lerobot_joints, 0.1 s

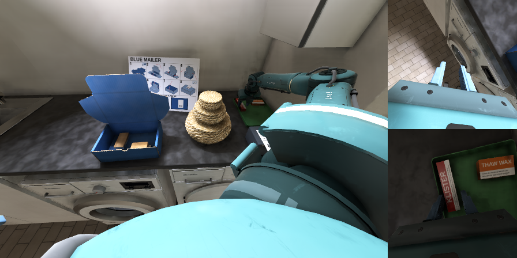R joints 99 88 -120 63 -91 50 -162, 381 -745 37, 26 -30 -92, -64 -76 7, 41. L joints 76 64 -76 128 -118 85 -111, 442 250 125, 43 4 -90, 10 -99 1, 33. Torso joints 480. Base. Head -43 44. Camera 89 -56 482, 53 -49 -69, -68 -73 0
{"right_j1.pos": 99.0, "right_j2.pos": 87.8, "right_j3.pos": -120.3, "right_j4.pos": 63.0, "right_j5.pos": -91.1, "right_j6.pos": 50.2, "right_j7.pos": -161.7, "right_grip.pos": 37, "left_j1.pos": 75.6, "left_j2.pos": 64.1, "left_j3.pos": -76.4, "left_j4.pos": 127.8, "left_j5.pos": -118.0, "left_j6.pos": 84.6, "left_j7.pos": -111.1, "left_grip.pos": 30, "t1.pos": 480.4, "forward.pos": 0.0, "left.pos": 0.0, "turn_left.pos": 0.0, "pan.pos": -43.0, "tilt.pos": 44.0}

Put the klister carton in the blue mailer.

{"right_j1.pos": 98.7, "right_j2.pos": 87.9, "right_j3.pos": -120.3, "right_j4.pos": 62.2, "right_j5.pos": -90.3, "right_j6.pos": 49.9, "right_j7.pos": -163.0, "right_grip.pos": 37, "left_j1.pos": 75.6, "left_j2.pos": 64.1, "left_j3.pos": -76.4, "left_j4.pos": 127.8, "left_j5.pos": -118.0, "left_j6.pos": 84.6, "left_j7.pos": -111.1, "left_grip.pos": 30, "t1.pos": 480.3, "forward.pos": 0.0, "left.pos": 0.1, "turn_left.pos": 0.0, "pan.pos": -43.0, "tilt.pos": 44.0}
